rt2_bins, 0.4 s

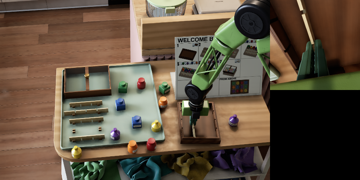R 654 -85 12, 0 0 -100, -88 -48 0, 3. Base. Camera 333 1046 1436, 33 -61 -72, -88 -48 0

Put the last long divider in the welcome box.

0 128 128 136 128 128 128 218 128 128 128
